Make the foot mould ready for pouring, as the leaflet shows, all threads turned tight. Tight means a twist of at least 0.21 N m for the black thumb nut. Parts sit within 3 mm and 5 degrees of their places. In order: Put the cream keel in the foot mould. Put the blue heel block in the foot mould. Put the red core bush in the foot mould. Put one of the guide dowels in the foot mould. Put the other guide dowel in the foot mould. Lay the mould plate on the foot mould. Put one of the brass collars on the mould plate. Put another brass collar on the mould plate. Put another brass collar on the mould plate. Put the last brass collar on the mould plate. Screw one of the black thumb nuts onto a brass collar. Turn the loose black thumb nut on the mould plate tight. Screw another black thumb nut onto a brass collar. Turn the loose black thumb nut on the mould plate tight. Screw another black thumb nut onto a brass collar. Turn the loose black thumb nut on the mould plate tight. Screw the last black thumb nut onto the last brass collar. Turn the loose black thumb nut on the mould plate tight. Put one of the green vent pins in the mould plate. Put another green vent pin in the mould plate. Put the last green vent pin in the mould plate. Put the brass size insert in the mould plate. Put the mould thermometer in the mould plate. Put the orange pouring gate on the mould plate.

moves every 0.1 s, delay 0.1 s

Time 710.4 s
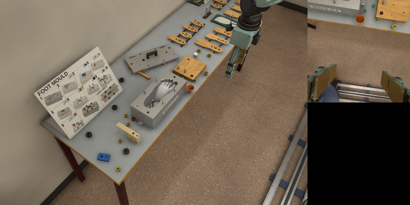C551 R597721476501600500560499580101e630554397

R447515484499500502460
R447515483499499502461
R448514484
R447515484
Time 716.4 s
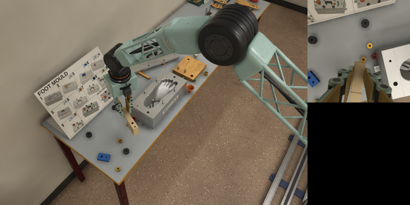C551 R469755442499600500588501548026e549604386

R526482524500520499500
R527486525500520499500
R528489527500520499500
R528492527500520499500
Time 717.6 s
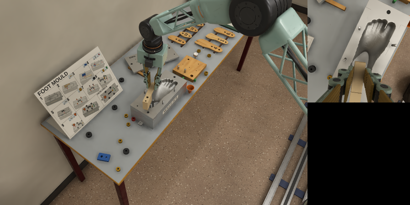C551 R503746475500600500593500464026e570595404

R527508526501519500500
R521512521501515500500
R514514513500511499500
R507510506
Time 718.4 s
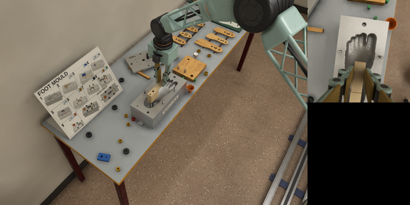C551 R514751485500600500580500439026e576599412

hold
hold
R500503501
R500506501
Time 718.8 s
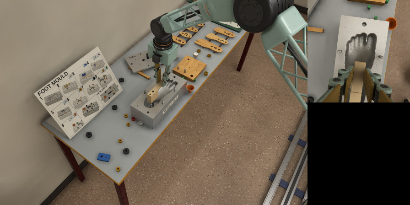C551 R514751485500600500580500439026e576599412

R500507501
R500505500
R500503500
R500504500
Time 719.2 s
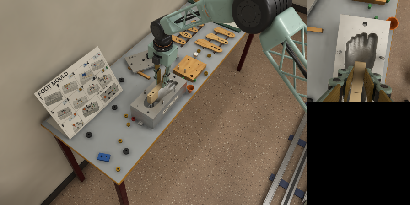C551 R514754486500600500580500439026e576600412

R500505500
R500507500
R500510500
R500513500
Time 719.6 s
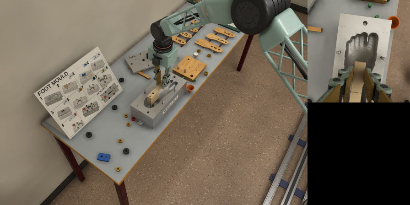C551 R514756486500600500580500440026e575601413

R500518500
R500522500
R500524500500500501500
R501524500
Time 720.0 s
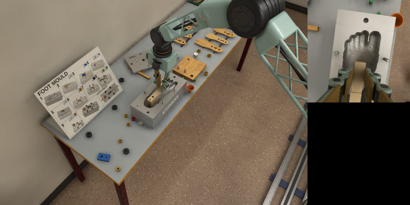C551 R514764486501600500580500440026e573605415

R500521500
R500517500
R500513500
R500509500
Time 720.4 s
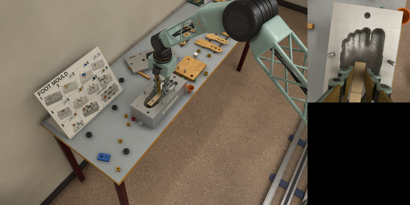C551 R514773486500600500580500439026e572611417

R500506500
R500504500
hold
hold
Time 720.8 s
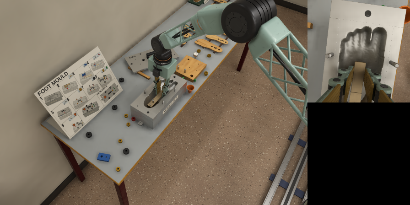C551 R514775486500600500580500440026e571612418

R500501500501500500510
R500501500501500500505
hold
hold
hold
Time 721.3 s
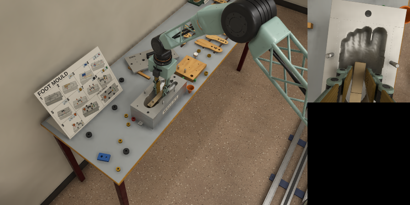C551 R514775486500600500580500440031e571612418

R500499500
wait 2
R500488500
R500475500
R500463499500497500500
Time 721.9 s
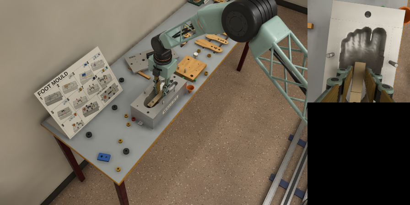C551 R514772486500600501580501440031e572611417

R499462498499493499500
R496467496499488499500
R494474493499483499500
R491484489500480500500
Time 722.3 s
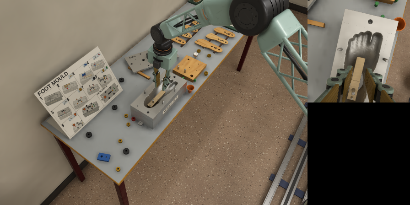C551 R513757484500600500586500450031e574602413

R488489486500480500500
R486493483500480500500
R484497482499480499500
R484500481499480499500
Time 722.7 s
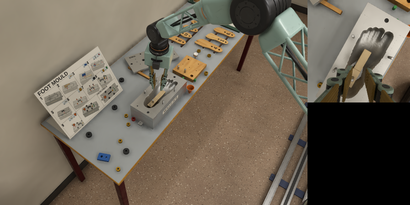C551 R508753478500600501597501477031e573598409

R484502482500480500500
R485504482500480500500
R484505482500480500500
R484506482499480500500
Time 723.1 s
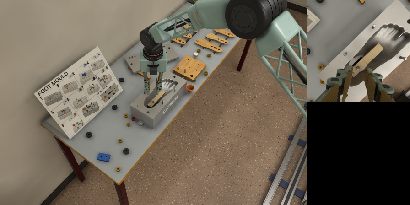C551 R502754471500600501600500506031e568598404

R485505482499480500500
R485505482500480501500
R485506482500481501500
R485505482500481500500
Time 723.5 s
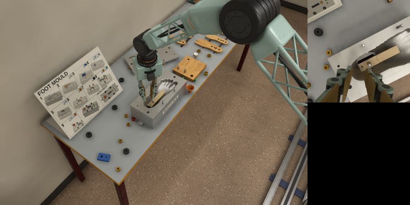C551 R496756464500600500595500531031e564599401

R484505482499480500500
R484506482499480500500
R485506482500480500500
R485506481500480500500
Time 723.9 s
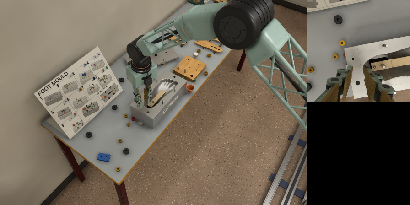C551 R489758456500600500581500559031e560600397

R485506482500480501500
R485505483499480501500
R485505482499480500500
R485506482500481500500
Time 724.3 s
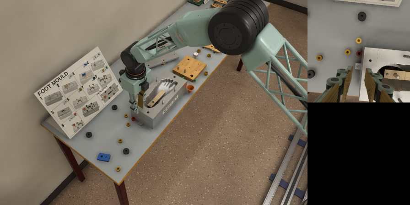C551 R483761449500600500560500580031e555601393

R485506482500481500500
R484505481500480501500
R484505482500480501500
R485505482500480500500
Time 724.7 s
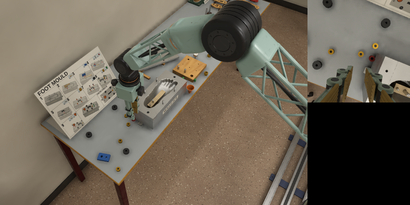C551 R477763441500600500536500593031e551603389

R485505482499480500540
R485506482499480500500
R485505482500480501500
R484506482500480501500
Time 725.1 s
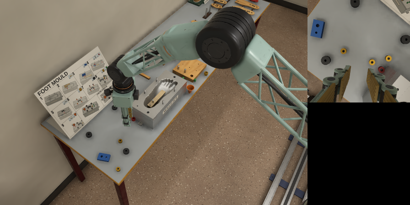C551 R471765434501600500508500600048e547605385

R485506482500481500500
R485506482500481500500
R484505481500480500500
R485504482500480501500
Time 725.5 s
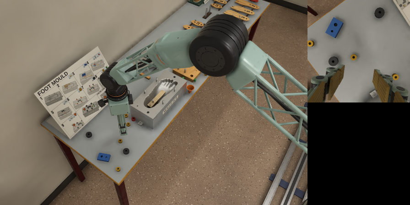C551 R464768426501600500479500598071e543607380

R485506483499480501500
R485506482499480500500
R484506482500480500500
R484506482500480500500
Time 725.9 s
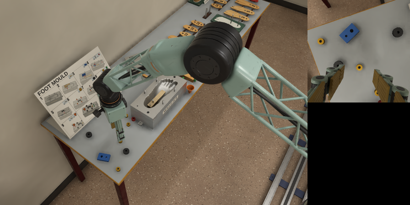C551 R458770419501600500452500588071e539610376

R485505482500480501500
R484505483500481501500
R486505483500482501500
R490504489499488500500
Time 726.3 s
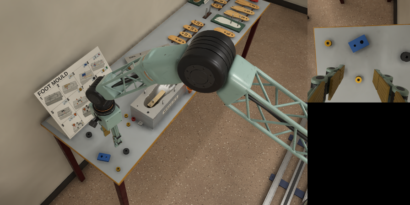C551 R453772412500600500432500573071e534613371

R497502496
hold
R501500500500501501500
hold
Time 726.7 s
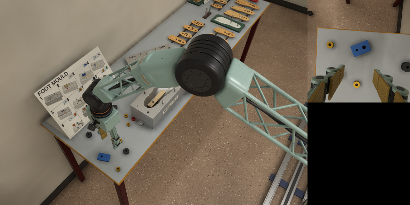C551 R450773410501600500424501565071e533615370

hold
R494503493500492500500
R489505487500485500500
R490505488500488500500
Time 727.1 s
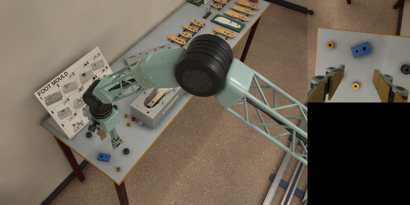C551 R449773408500600500420500560071e533614369

R496502496500495500500
hold
hold
R495503493500492501500
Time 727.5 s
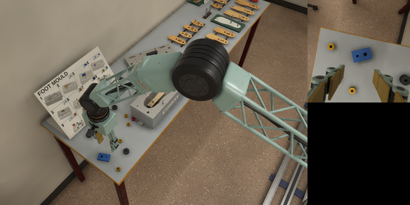C551 R447775406500600500416500554071e531616368

R489508486500484500500
R486513483500480500500
R487515486500481500500
R492517490500484500500
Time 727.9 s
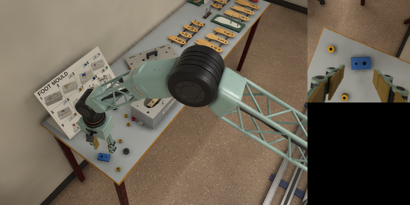C551 R443778401501600500406501535071e528619365

R494517493500488501500
R497512496500493501500
hold
hold
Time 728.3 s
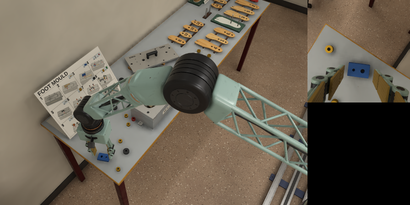C551 R441784398500600500402500520071e525624364

hold
R501509500
R501516500
R501517500
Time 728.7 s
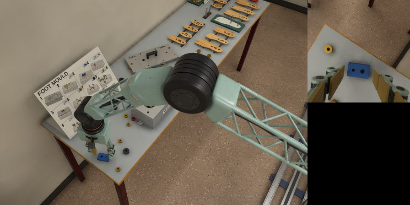C551 R441785398500600500402500520071e525625364

R500510500
R500505500
R500505500
R500503500
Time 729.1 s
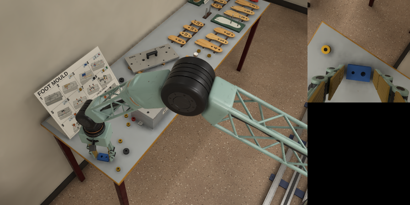C551 R441790398500600500402500520071e524628364

hold
hold
hold
R500500500500500500476
hold
